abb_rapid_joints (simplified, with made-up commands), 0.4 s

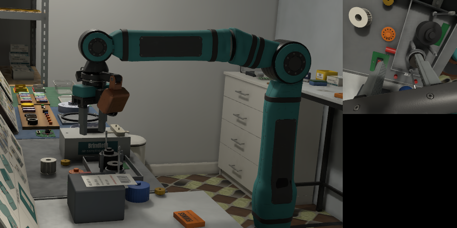R joints -3 -5 97 0 87 -123, 605 27 132, 0 0 -100, -81 -59 0, 53. Base. Camera 708 1407 465, -22 -95 -20, -98 21 6
MoveAbsJ [-2.9,-5.1,97.4,-0.1,87.4,-123.0], v10, fine, tool0;
g_MoveTo 53.4;
Set_base [0.0,0.0,0.0];

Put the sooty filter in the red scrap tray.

MoveAbsJ [-5.4,-10.6,108.2,-0.1,82.3,-91.0], v200, fine, tool0;
